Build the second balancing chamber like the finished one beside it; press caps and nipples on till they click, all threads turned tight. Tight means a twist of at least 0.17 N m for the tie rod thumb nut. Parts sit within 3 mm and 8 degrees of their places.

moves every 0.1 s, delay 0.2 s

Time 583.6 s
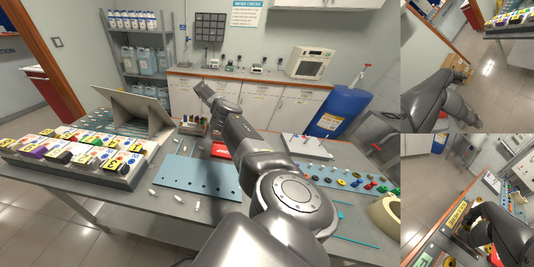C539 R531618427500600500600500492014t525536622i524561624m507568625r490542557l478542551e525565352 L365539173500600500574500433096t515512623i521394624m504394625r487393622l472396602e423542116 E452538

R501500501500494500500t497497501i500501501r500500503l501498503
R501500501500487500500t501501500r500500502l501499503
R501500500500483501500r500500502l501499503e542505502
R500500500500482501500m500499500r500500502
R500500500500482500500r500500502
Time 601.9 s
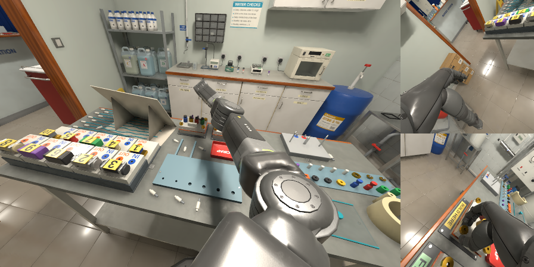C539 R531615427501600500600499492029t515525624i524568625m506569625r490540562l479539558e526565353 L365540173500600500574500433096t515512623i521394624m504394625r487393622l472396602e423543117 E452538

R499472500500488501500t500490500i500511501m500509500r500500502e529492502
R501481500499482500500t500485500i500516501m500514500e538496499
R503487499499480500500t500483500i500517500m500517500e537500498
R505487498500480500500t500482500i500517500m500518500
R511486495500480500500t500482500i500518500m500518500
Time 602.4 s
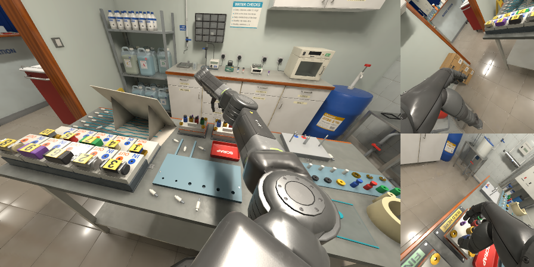C539 R531600427500600500600500508047t515516625i524578626m507578626r490540565l478539559e538559353 L365540173500600500574500433096t515512623i521394624m504394625r487393622l472396602e423543117 E452538

R519486491500480500500t500483498m500517499
R529487486500480501500i500510498
R537488482500480501500
R541489481499480500500
R541489481499480500500
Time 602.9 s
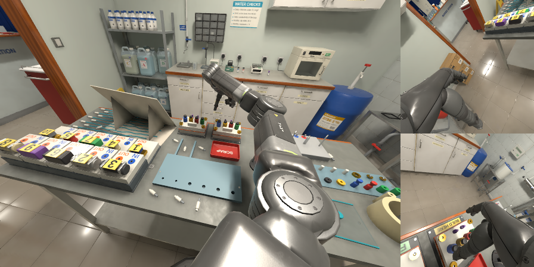C539 R539593423500600500590499544096t515490623i524602625m507605625r490540566l478539559e561559349 L365539173500600500574500433096t515512623i521394624m504394625r487393622l472396602e423543117 E452538

R539489482500480500500
R539489481500480500500
R539490481500480500500
R539489482500480500500e538494460
R538490483499481500500
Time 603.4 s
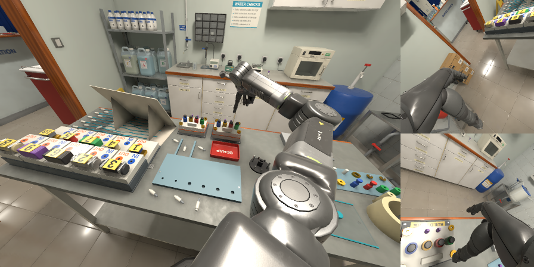C539 R560587413500600500568499573096t515488623i524605625m507606625r490540566l478539559e589555332 L365539173500600500574500433096t515512623i521394624m504394625r487393622l472396602e423543117 E452538

R534491484499482500500
R527493488500486500500
R517494492500491500500
R508497497500496500500
hold
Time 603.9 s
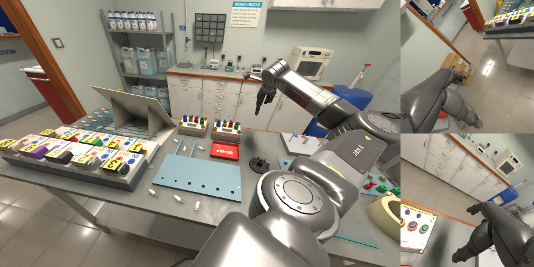C539 R579583404500600500541500591096t515488623i524605625m507606625r490540566l478539559e604553314 L365539174500600500574500433096t515512623i521394624m504394625r487393622l472396602e422543117 E452538

hold
hold
R499499500
hold
R498499500
R497499500
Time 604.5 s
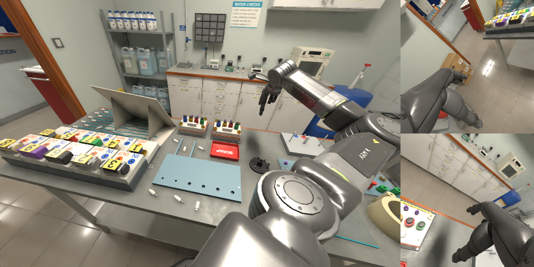C539 R581582403500600500538500593096t515488623i524605625m507606625r490540566l478539559e605553312 L365539174500600500574500433096t515512623i521394624m504394625r487393622l472396602e422543117 E452538

hold
hold
hold
hold
hold
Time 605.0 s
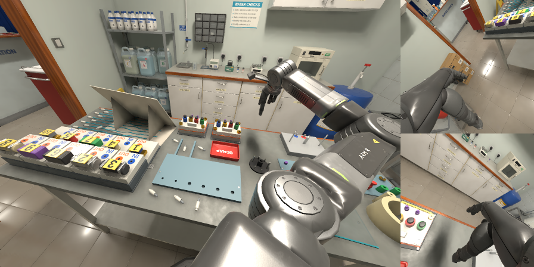C539 R581582403500600500538500593096t515488623i524605625m507606625r490540566l478539559e605553312 L365539174500600500574500433096t515512623i521394624m504394625r487393622l472396602e422543117 E452538

hold
hold
hold
hold
hold
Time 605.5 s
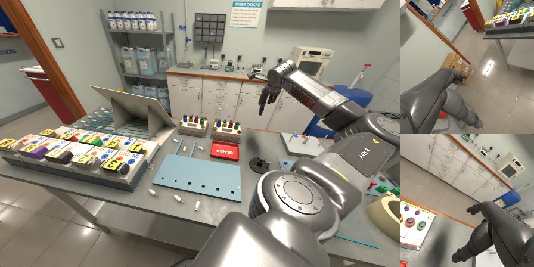C539 R581582403500600500538500593096t515488623i524605625m507606625r490540566l478539559e605553312 L365539174500600500574500433096t515512623i521394624m504394625r487393622l472396602e422543117 E452538

hold
hold
hold
hold
hold
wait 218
done
